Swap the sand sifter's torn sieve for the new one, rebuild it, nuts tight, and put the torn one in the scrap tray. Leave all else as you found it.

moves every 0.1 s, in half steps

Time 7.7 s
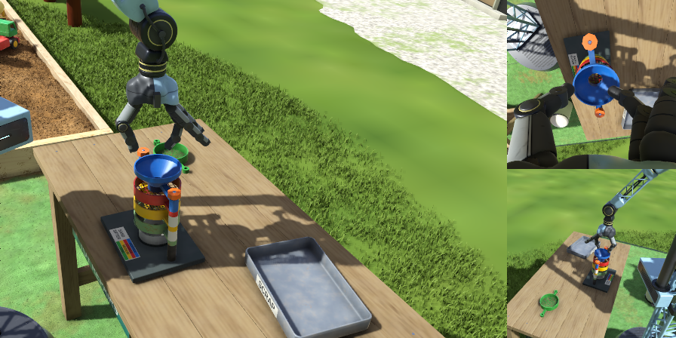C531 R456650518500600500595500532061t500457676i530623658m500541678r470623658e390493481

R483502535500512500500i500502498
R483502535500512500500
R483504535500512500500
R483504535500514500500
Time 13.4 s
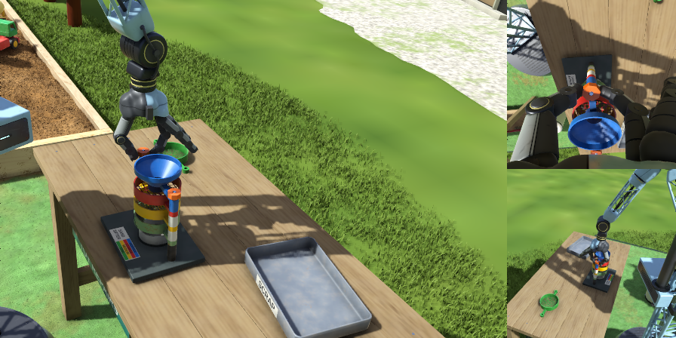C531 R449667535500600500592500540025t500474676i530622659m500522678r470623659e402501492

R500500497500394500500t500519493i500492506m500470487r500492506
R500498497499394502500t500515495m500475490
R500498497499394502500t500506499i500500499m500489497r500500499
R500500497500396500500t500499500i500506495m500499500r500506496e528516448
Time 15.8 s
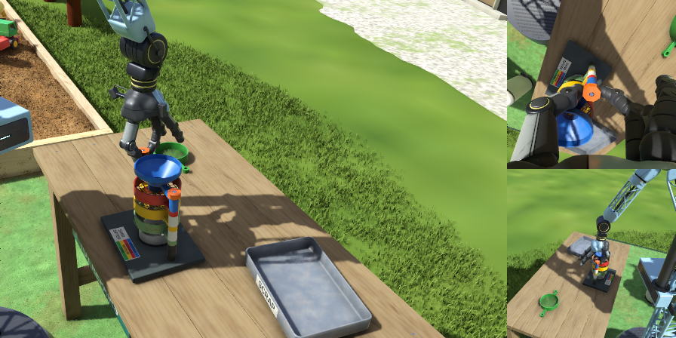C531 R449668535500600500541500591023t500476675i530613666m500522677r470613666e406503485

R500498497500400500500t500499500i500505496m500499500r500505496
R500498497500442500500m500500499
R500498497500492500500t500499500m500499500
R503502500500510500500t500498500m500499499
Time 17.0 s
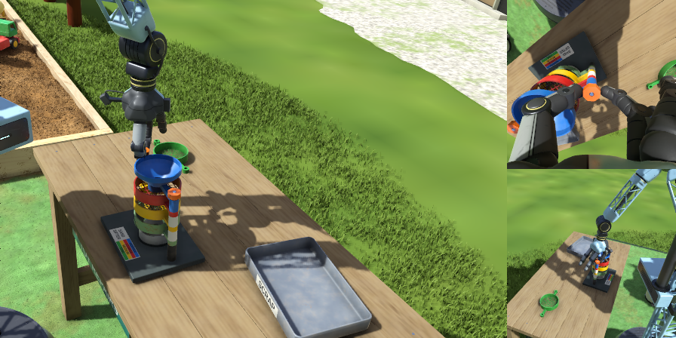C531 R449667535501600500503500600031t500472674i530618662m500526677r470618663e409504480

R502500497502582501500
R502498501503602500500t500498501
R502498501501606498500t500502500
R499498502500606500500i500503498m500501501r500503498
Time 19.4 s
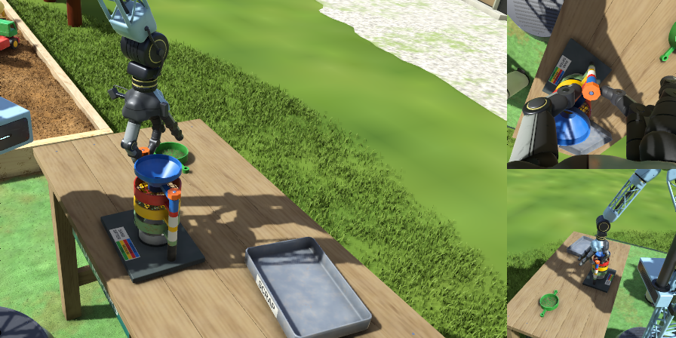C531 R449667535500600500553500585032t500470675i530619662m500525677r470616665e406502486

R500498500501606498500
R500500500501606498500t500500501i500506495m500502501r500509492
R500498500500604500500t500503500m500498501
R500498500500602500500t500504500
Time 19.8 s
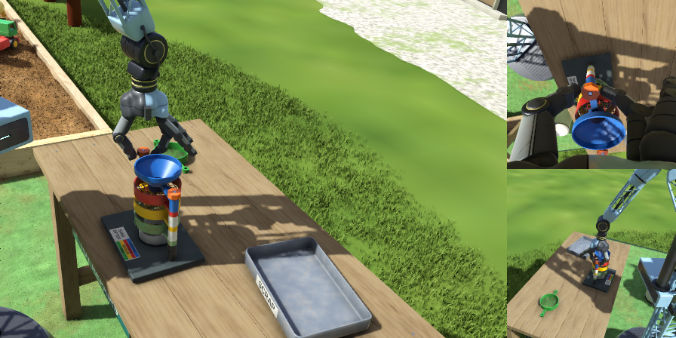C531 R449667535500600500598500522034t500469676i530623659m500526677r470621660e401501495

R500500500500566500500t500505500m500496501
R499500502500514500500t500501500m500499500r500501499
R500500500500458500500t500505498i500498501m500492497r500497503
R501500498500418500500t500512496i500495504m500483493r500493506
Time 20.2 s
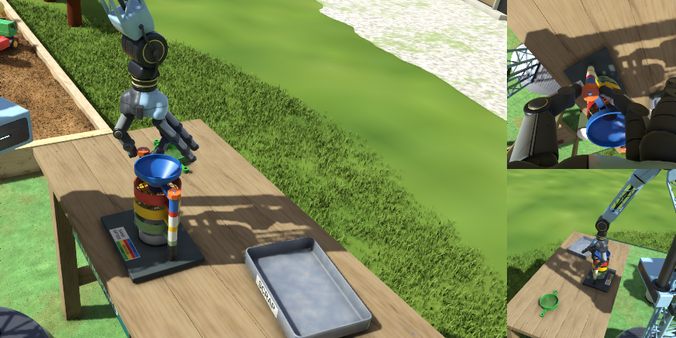C531 R449667535500600500600500506028t500471676i530624658m500522678r470624657e400500497

R501500498500398500500t500518493i500493506m500474489r500493506
R500500497500394500500i500492506m500476490r500492506
R500500497500394500500t500519494i500492506m500475490r500492506
R500498497500394500500i500492506r500492506
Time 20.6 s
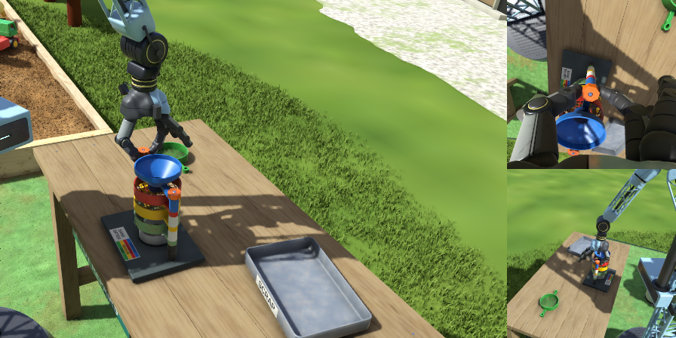C531 R449667536500600500568500573024t500473675i530615665m500521677r470615665e404502489

R501498496500394500500t500510497i500498501m500486495r500498502
R502500497500394500500t500500499i500504497m500498500r500504497
R502500497500414500500t500498500m500499500
R502500497500462500500m500499500
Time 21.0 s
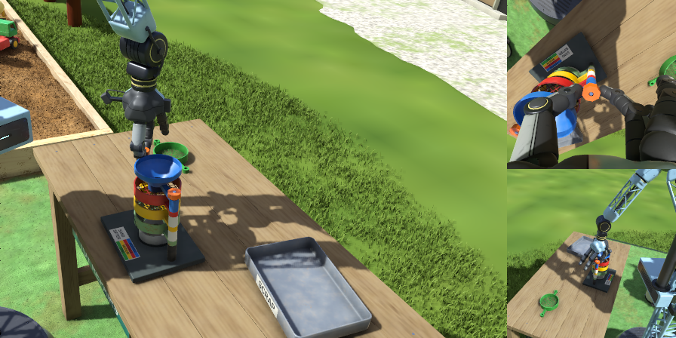C531 R449667535500600500502500600027t500473675i530615664m500523678r470615665e409504480

R501500498500516500500t500498500m500499499r500502498
R504502498500564500500t500497500m500499499
R501500498500594500500t500496500m500501499
R498498499500604500500
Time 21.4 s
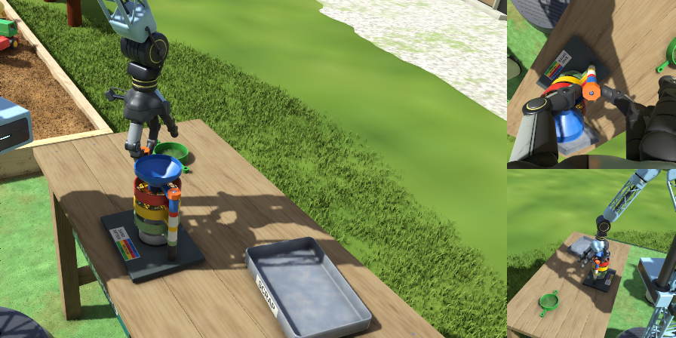C531 R449667535500600500539500592031t500471675i530617663m500525678r470616663e407503484

R498498499500606500500t500499500m500500499
R500500500500606500500t500501500
R500500500500604500500t500500501i500508494m500501501r500508494
R500498500501604498500t500503501m500498501
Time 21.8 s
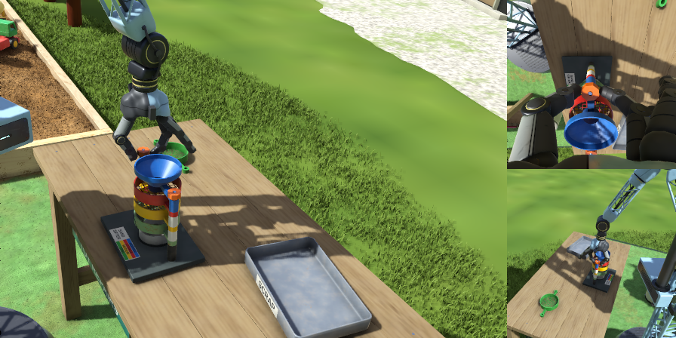C531 R449667535500600500589500546032t500469675i530617663m500524677r470617663e402501493

R500498500501598498500
R499500502500556500500t500499500m500501500
R500500500500502500500t500504499i500499500m500495498r500499501
R501500498498450499500t500512496i500497503m500484494r500496503
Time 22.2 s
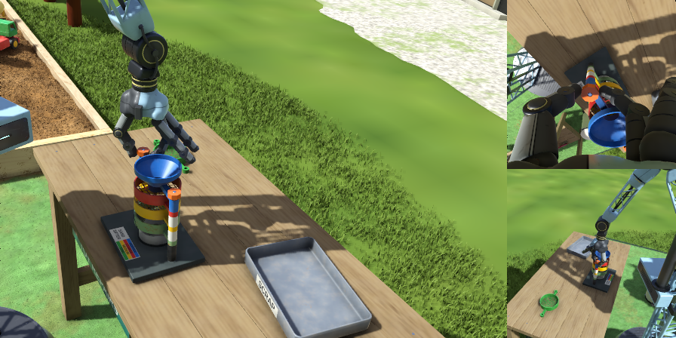C531 R449667535500600500600500496030t500470676i530623659m500524677r470624658e399500498

R500500497498414499500t500519494i500494505m500474490r500492506e521506463
R498500499499396502500t500520494i500493506m500475490r500492507
R500500497499394502500t500518494i500492506m500475490r500492506
R500500497500394500500i500492506m500474490r500492506
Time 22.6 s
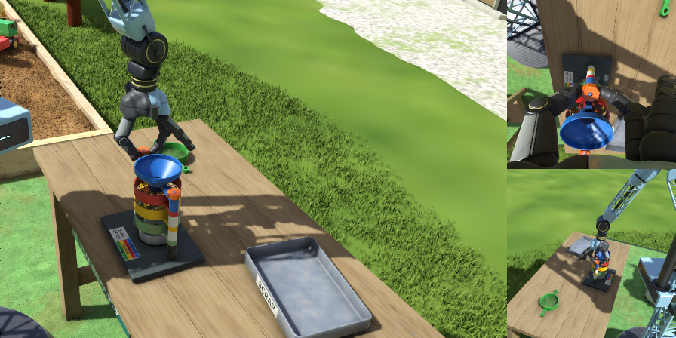C531 R449667536500600500579500562024t500473675i530615665m500521676r470616664e404502490

R501500498500394500500t500516494i500494504m500475490r500493505
R502500497499394502500t500508498i500499500m500488496r500499501
R501500496499394502500t500499500i500504497m500499500r500505497
R501500496500422500500m500501500
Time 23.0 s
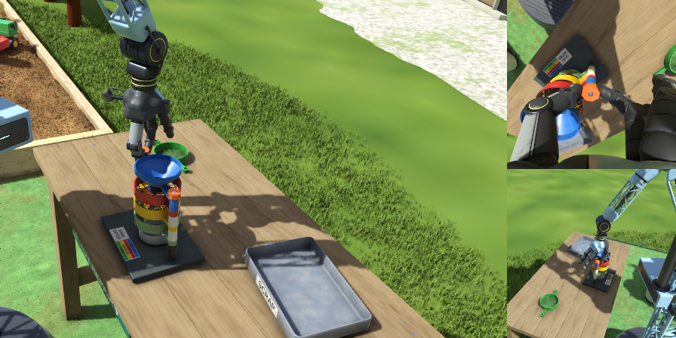C531 R449667536500600500511500599025t500473675i530611668m500522677r470612667e409504481

R502500497500474500500t500499500
R502502497500506500500t500498500m500499499
Rt500497500m500499499
Rt500495500m500501499
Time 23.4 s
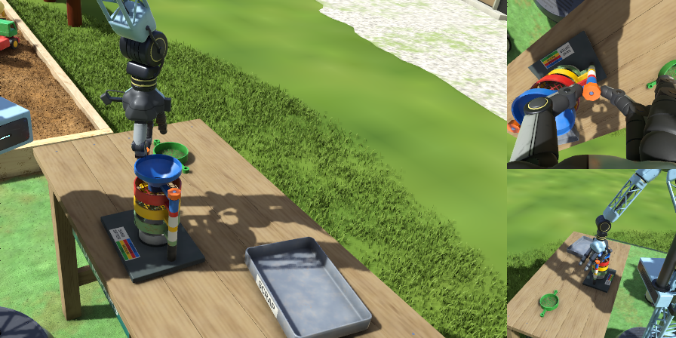C531 R449667535501600500502500600028t500473675i530615665m500524677r470615665e409504479

R501502498
Rt500494501
R502500497502524501500t500494501
R502500497502566501500t500494501
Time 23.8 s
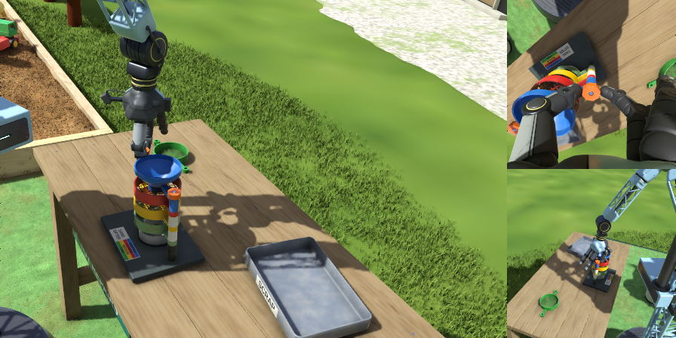C531 R449667535500600500509500600032t500470675i530615665m500525676r470615665e409504480

R501500498500596500500t500495501
R500498500500604500500t500500501
R500498500501604498500t500503500
R498500499501604498500t500503500i500505496m500502501r500505496
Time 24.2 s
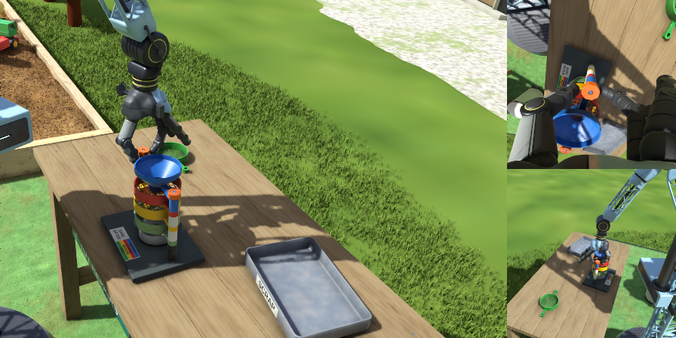C531 R450667535500600500574500567035t500467676i530615665m500525676r470615665e404502489

R499498502500604500500i500510491m500501502r500509492
R500498500500604500500t500504500m500498502
R500500500500592500500t500505500m500497501
R500500500t500499500m500495500
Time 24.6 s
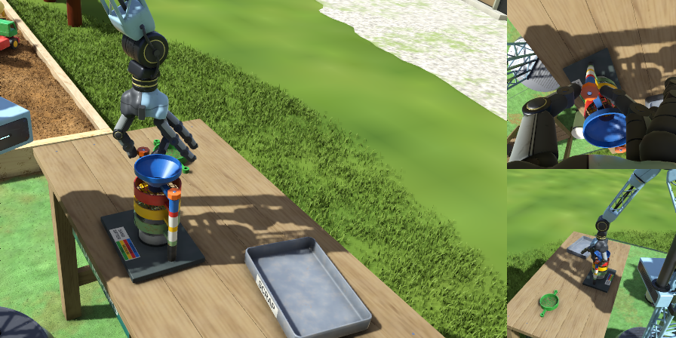C531 R449667535500600500600500498032t500470676i530624657m500525678r470621661e400500497

R500500500500492500500t500502499i500500501m500496498
R501500498500442500500t500508497i500497503m500488495r500501499
R498500499500408500500t500516495i500493506m500479491r500497502
R500500500500394500500t500519494i500493506m500476490r500494505
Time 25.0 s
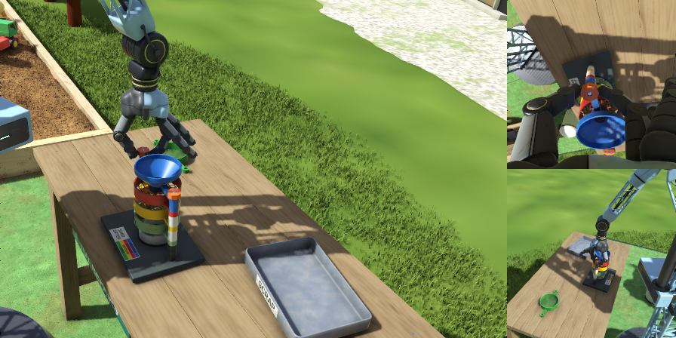C531 R449667535500600500595500530026t500471675i530622659m500520676r470618663e402501494

R501498498500394500500t500517494i500492506r500493505
R501498498500394500500t500518494i500492506m500475490r500495503
R500498497500394500500t500515495m500478491r500497502
R501498496500394500500t500506498i500501500m500491497r500501500
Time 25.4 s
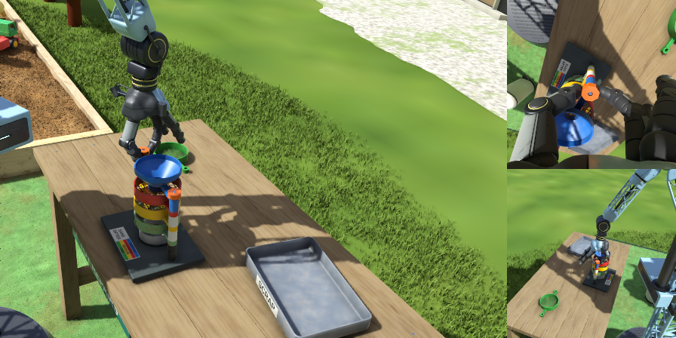C531 R449667536500600500545500589024t500473675i530613666m500521677r470610668e406503485

R502500497500396500500t500499500i500505496m500499500r500503498
R502500497500432500500m500500499
R502500497500484500500t500498500i500503498m500499499r500501499
R502500497500538500500t500498500i500501499m500499499
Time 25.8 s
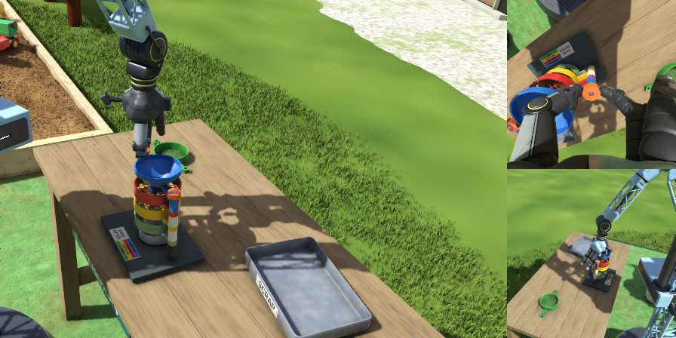C531 R449667536501600500500500600028t500472675i530614666m500524677r470610669e409504479

R502502497500580500500t500496500i500501499m500500499
R501500498500602500500t500496500i500502498
R500498500500606500500t500498500i500505496
R498498499500604500500t500501500
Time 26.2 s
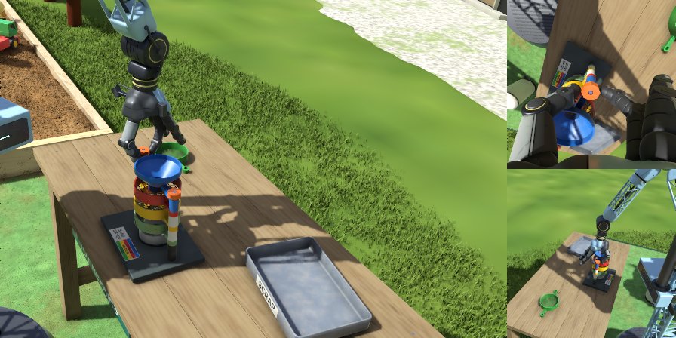C531 R450667535500600500563500578032t500469675i530612668m500524676r470609669e405502487

R498500499501604498500t500501501i500508494m500503501r500507495
R499498502501604498500i500512490m500501502r500515488
R499498502500604500500t500503501m500499502
R500500500500584500500t500504500i500507494r500510491
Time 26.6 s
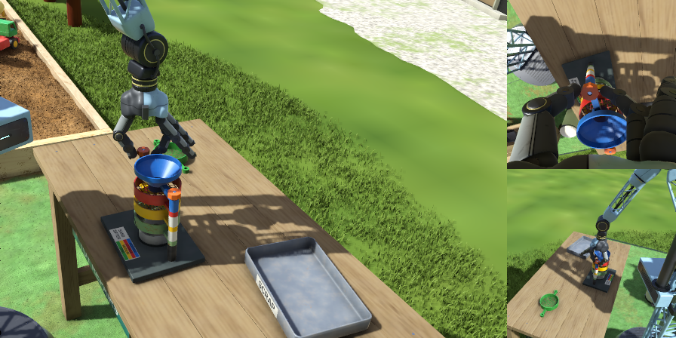C531 R449667535500600500599500510033t500469676i530622659m500526678r470620661e400500496

R500500500500536500500t500501500m500499500
R500500500500480500500t500506498i500499501m500492497r500501499
R501500498500432500500t500512496i500495504m500483493r500499501
R501500498500404500500t500519493i500491507m500474489r500496504
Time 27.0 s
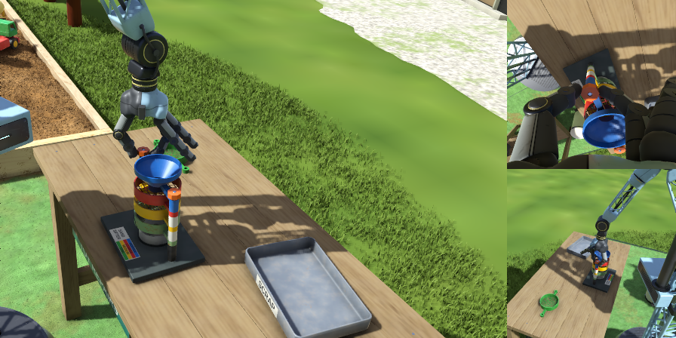C531 R449667535500600500599500515026t500471676i530623659m500521677r470620662e400500496

R501500498500394500500i500492507r500493505
R501498498500394500500t500519493i500492506m500475490r500492506
R502498497500392500500i500492506r500492506e527510450
R501498496500392500500t500514496i500495503m500481493r500495503
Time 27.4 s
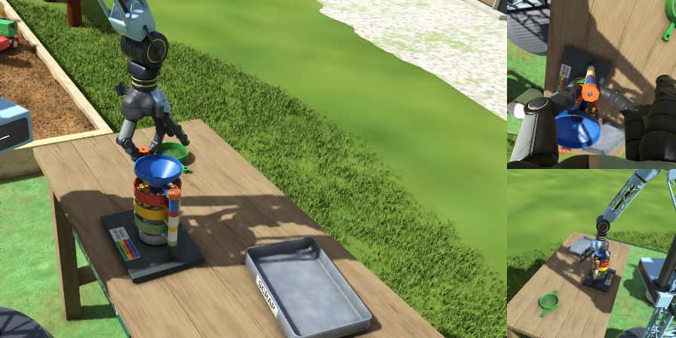C531 R449667536500600500559500581024t500473675i530613667m500520677r470612667e405502487

R501498496500394500500t500505499i500502499m500493498r500500499
R502498497500400500500t500499500i500506496m500499500r500504497
R504500495500440500500t500498500m500500499r500506496
R502500497500494500500m500499499
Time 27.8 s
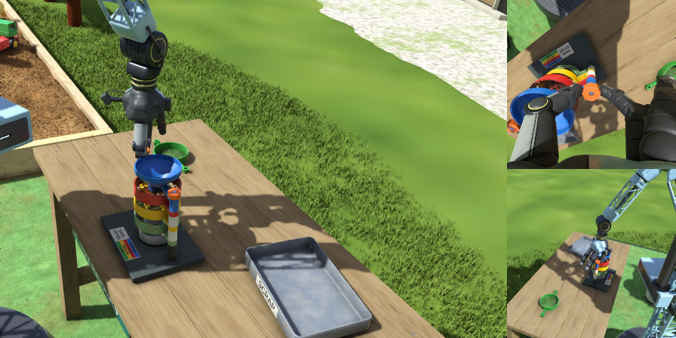C531 R449667535500600500499500600028t500473675i530616664m500524678r470613666e409504479

R504500498500548500500t500497500m500498499
R503502500500584500500t500495500m500500499
R500500500500600500500
R498498499500604500500t500499500
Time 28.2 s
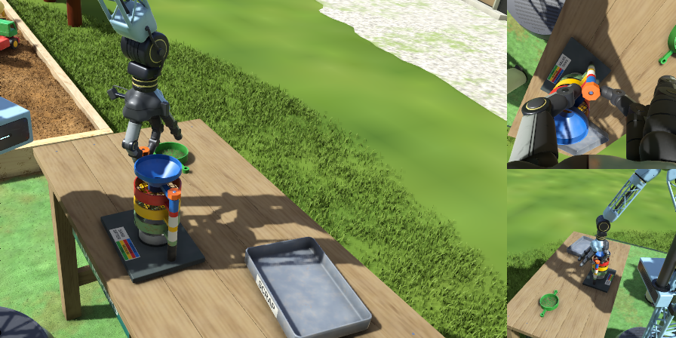C531 R450667535500600500550500587032t500469675i530617664m500524677r470615665e406503485

R498498499500606500500t500501500
R500500500500604500500t500499501i500507494m500503502r500508493
R500498500500604500500t500502501i500508493m500500502r500510491
R500498500501604498500t500503501m500498502r500509492
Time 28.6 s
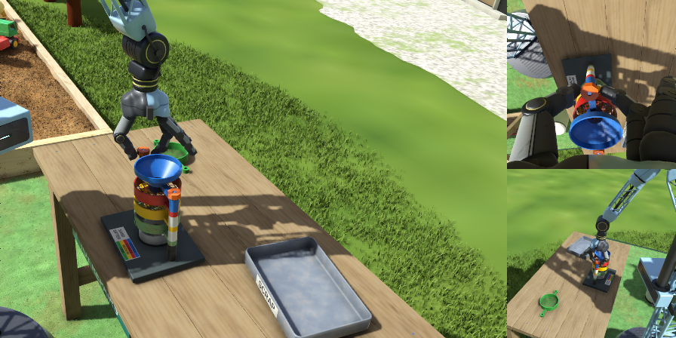C531 R450667535500600500597500526034t500469676i530620661m500526678r470620661e401501494

R498498499501576498500t500505500m500496500
R500500500498524499500t500502499m500497499r500501499
R500500500498470499500t500507497i500499500m500489495r500497503
R500500500500426500500t500514495i500496503m500480492r500494505
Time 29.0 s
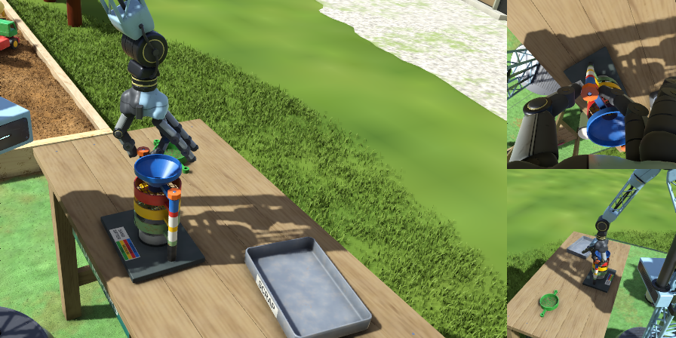C531 R450667535501600500600499502028t500470676i530622660m500521677r470624657e399500497

R501500498499400502500t500519493i500493506m500475489r500492506
R501500498499394502500i500494505r500492506
R500500497500394500500t500519494i500495504m500475490r500492506
R501498496500392500500i500495503r500492505
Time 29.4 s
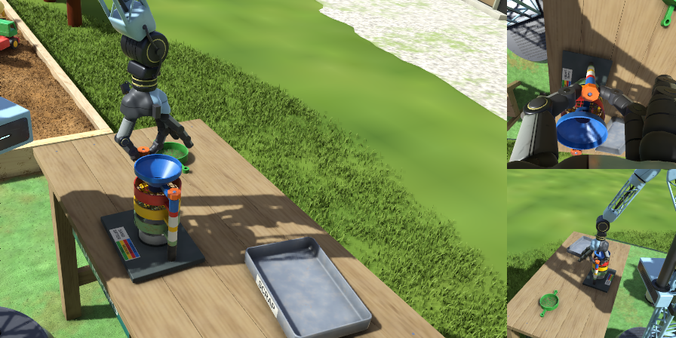C531 R449667536500600500571500570024t500473675i530613667m500520676r470615665e404502489

R501498496500392500500t500512497i500498501m500483494r500496502
R502500497500394500500t500502499i500503498m500495498r500503498e529516447
R502500497500406500500t500498500m500499500r500506496
R504500495500452500500m500499500
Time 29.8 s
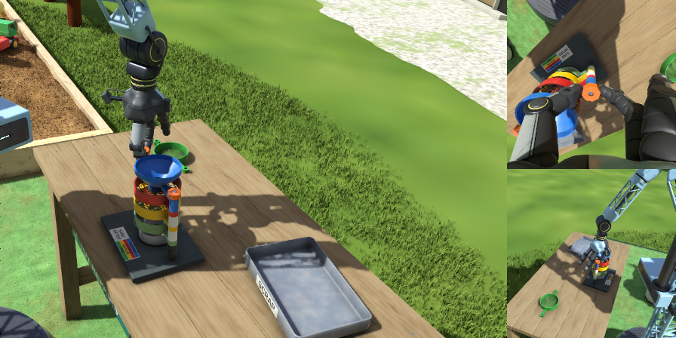C531 R449667535501600500503500600027t500473675i530610669m500523677r470614665e409504479

R502500497500496500500t500498500m500499499
R504502498500508500500t500497500
Rt500495500m500500499
Rt500494500m500500499
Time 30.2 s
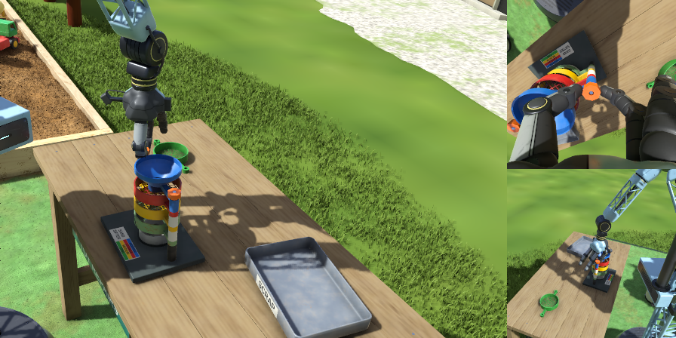C531 R449667536501600500502500600028t500472675i530613667m500524677r470616664e409504479

hold
R501500496502510501500t500494501
R501500496502548501500t500494501
R502500497502586501500t500494501
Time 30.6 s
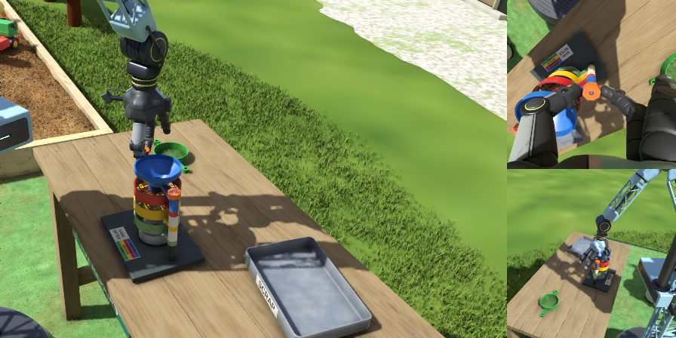C531 R450667535500600500517500598034t500468675i530613667m500525677r470616664e408504481

R500498500500602500500t500498501
R500498500500606500500t500503500
R498498499500604500500t500505500
R500500500501604498500t500500501i500512490m500502501r500509493
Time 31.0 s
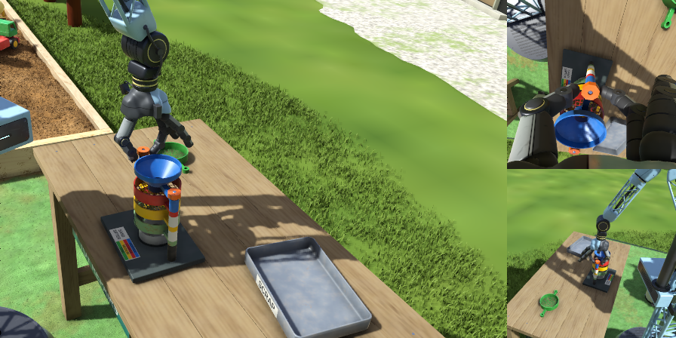C531 R450667535500600500582500558033t500467675i530613667m500524677r470616664e404501490

R500500500501604498500t500502501m500499502
R500498500500602500500t500504500m500498501
R500498500500566500500t500505500m500496501
R500500500500514500500t500501500i500501499m500499500
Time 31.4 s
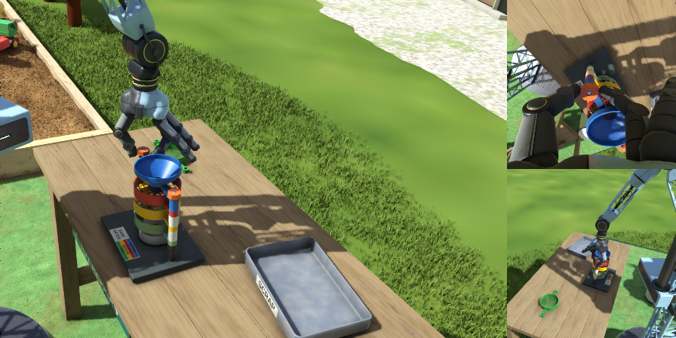C531 R450667535500600500600500496031t500469676i530624658m500524678r470624657e399500497

R500500500500460500500t500505498i500499501m500492497r500498502
R500500500500418500500t500512496i500495504m500483493r500495505
R501500498498398499500t500519493i500492507m500474488r500493506
R500500497500394500500i500492506r500492506
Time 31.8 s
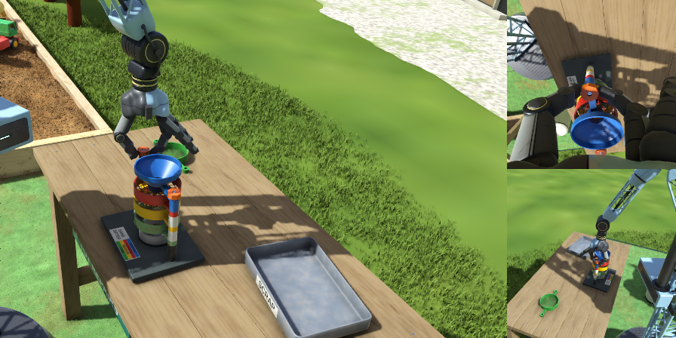C531 R450667536500600500591500541025t500471675i530621661m500520677r470621660e402501492

R500500497500394500500t500519493i500492506m500475489r500492506
R501498496500394500500t500518494i500492506r500492506
R501498496499394502500t500510497i500498502m500485495r500497502
R501500496499394502500t500501500i500504498m500498500r500503498
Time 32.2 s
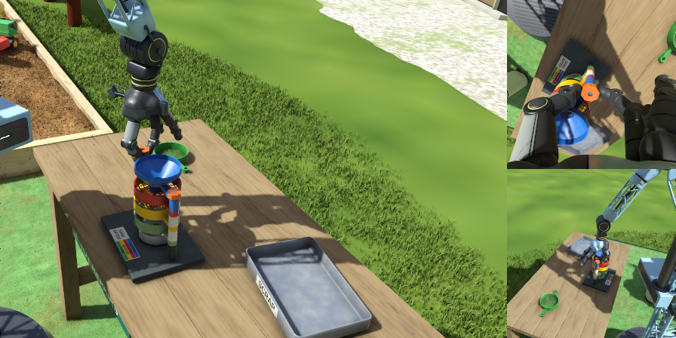C531 R449667536500600500535500594025t500472675i530612667m500520677r470612667e407503483

R504498495500414500500t500499500m500499500r500505496
R504498495500462500500t500498500m500499499
R502500497500516500500t500498500m500499499
R502502497500564500500t500497500
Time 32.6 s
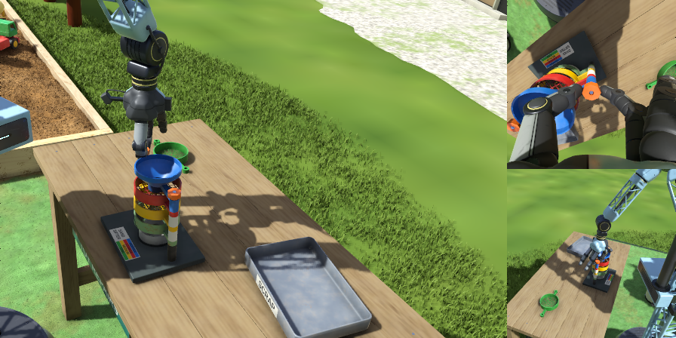C531 R450667536500600500505500600028t500472675i530616665m500523678r470616664e409504480

R500500497500594500500t500495500m500500499
R497498500500604500500t500496500
R500498500501606498500t500499500
R501500498501606498500t500501500m500499499
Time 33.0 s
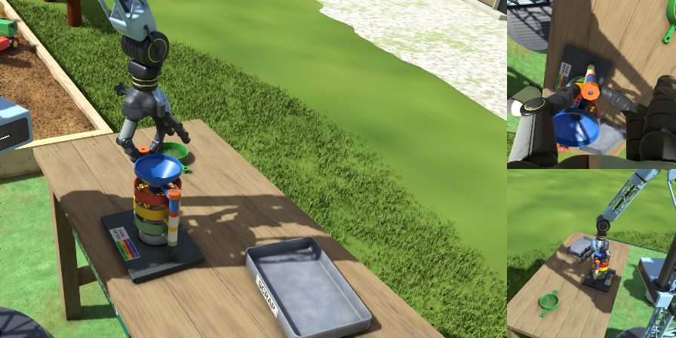C531 R450667535500600500572500570033t500468675i530616665m500524677r470617663e404502488

R500500500500604500500t500500501i500509492m500501501r500508494
R499498502500604500500t500503501m500498501
R500498500500598500500t500503501
R498500499500556500500t500499500m500501500
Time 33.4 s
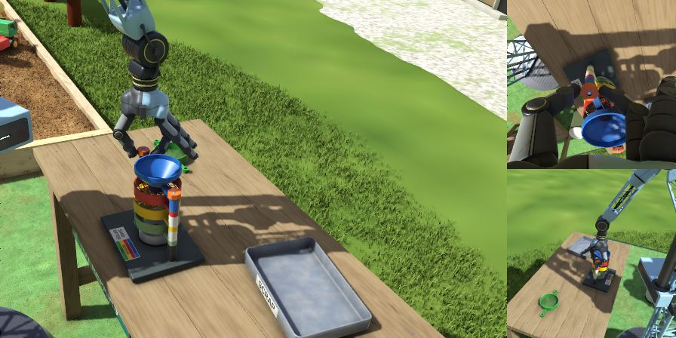C531 R450667535500600500600500508032t500468676i530620661m500523678r470624658e399500497

R500500500500502500500t500504499i500503497m500495499r500499501
R500500500500450500500t500510497i500499500m500486495r500496503
R500500500500414500500t500517494i500496503m500476490r500492506
R500500497500396500500t500518494i500494505m500475489r500492507
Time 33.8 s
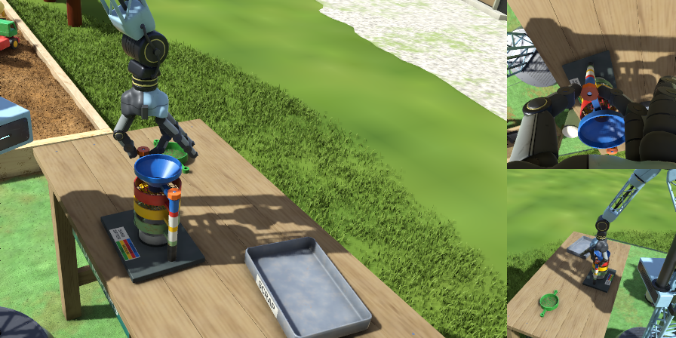C531 R450667535500600500596500527026t500471675i530616664m500520677r470620661e401501494

R500500497500394500500t500519494i500495504m500474489r500492506
R500498497500394500500i500496503r500492506e525510451
R501498496500394500500t500517495m500475490r500493505
R502500497500394500500t500508498i500499501m500487496r500499500
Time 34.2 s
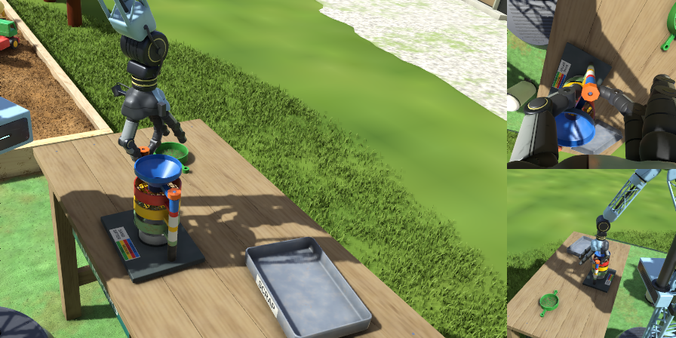C531 R449667536500600500549500587025t500473675i530611668m500521677r470611668e406503485

R502500497500394500500t500499500i500502499m500499500r500505497
R502500497500424500500t500498500m500500499
R502500497500474500500t500498500
R502500497500528500500t500497500m500499499
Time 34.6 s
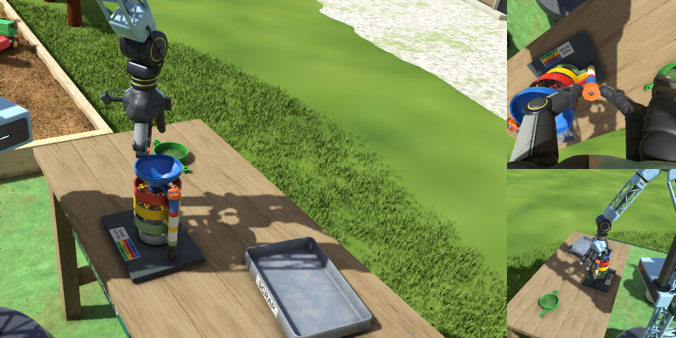C531 R449667536501600500499500600028t500472675i530612668m500524678r470616665e409504479

R502502497500572500500t500496500m500499499r500501499
R500500497500598500500t500495500m500500499
R497498500500606500500t500498500
R500498500500606500500t500501500r500502498
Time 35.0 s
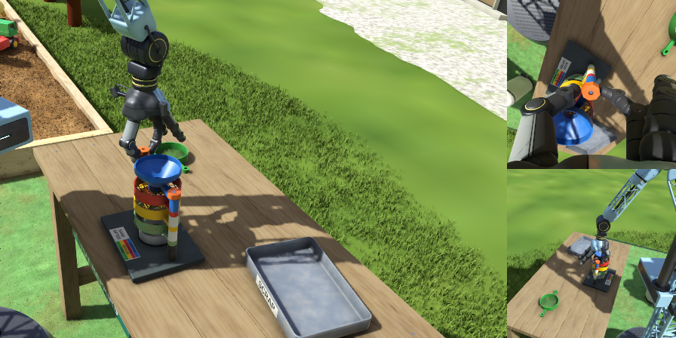C531 R450667535500600500560500580033t500468675i530612667m500524677r470614666e405502486

R501500498501604498500r500502498
R500498500501604498500t500501501i500512490m500501502r500511490
R497498500500604500500t500503501m500499502
R500500500500592500500t500503501
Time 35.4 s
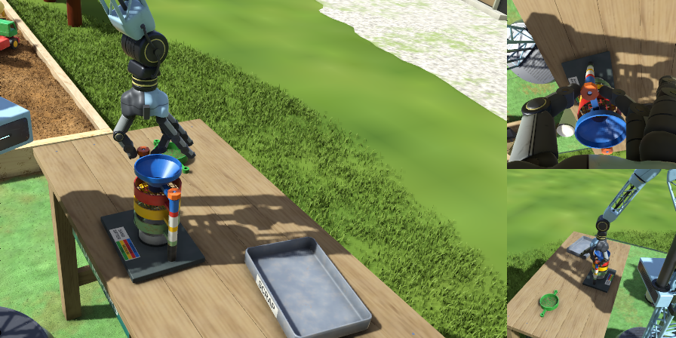C531 R450667535500600500599500514032t500469676i530620661m500524678r470616664e400500495

R500500500t500500501m500500501
R500500500500492500500t500505498i500499500m500493497r500505495
R500500500500440500500t500512496i500494505m500484494r500502499
R500500500500408500500t500518493i500493506m500474488r500498502
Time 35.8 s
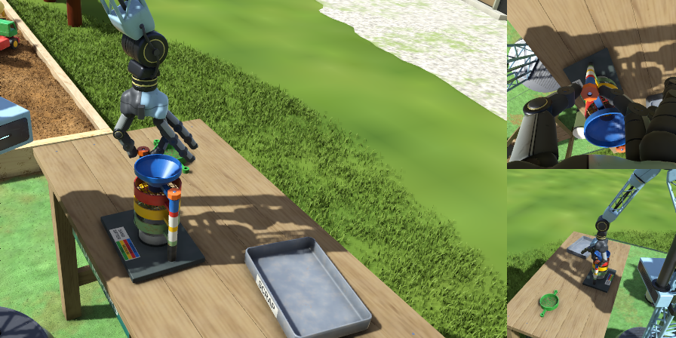C531 R450667535500600500599500512027t500471676i530622659m500521677r470618663e400500496

R501498498500396500500t500518493i500492506m500475489r500495504
R501498498500394500500t500520493i500492506m500474489r500492506
R501498498500394500500t500519494i500492506r500492506
R502498497500394500500t500516495i500494504m500478491r500495503
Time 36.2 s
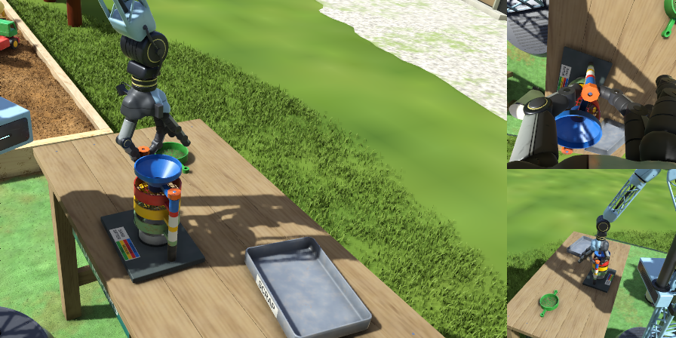C531 R449667536500600500562500579024t500472675i530613666m500520677r470612667e405502487

R502498497500394500500t500506498i500499500m500490497r500501499
R502498497500396500500t500499500i500504497m500499500r500505496
R502498497500434500500t500498500m500500499r500505496
R502498497500484500500t500498500m500499499r500503498
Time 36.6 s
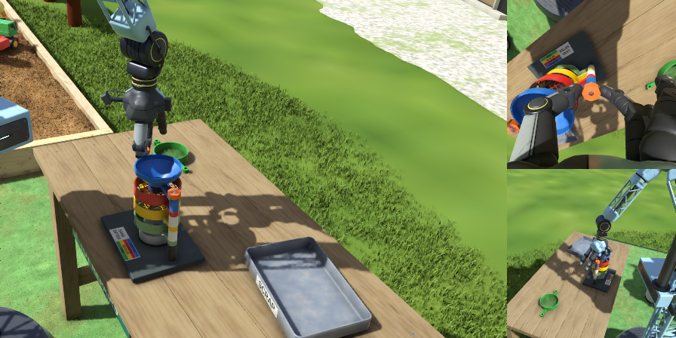C531 R449667536500600500499500600027t500473675i530613666m500523678r470614666e409504479

R502500497500508500500t500497500m500499499
Rt500496500m500500499r500500501
Rt500495500r500500501
Rt500494500
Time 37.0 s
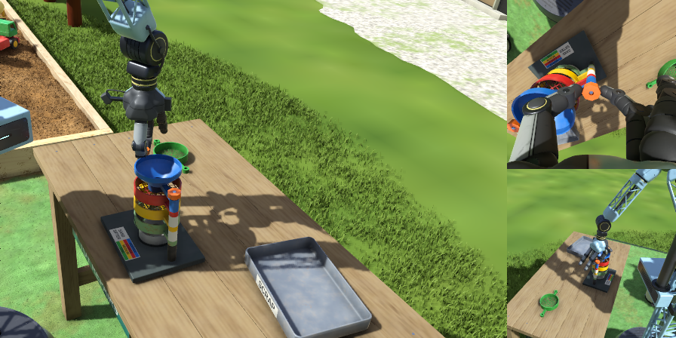C531 R449667536501600500502500600029t500472675i530614665m500524677r470615665e409504480

Rt500494501
R501500496500532500500t500494501r500501499
R501500496502574501500t500494501r500500501
R501500498502598501500
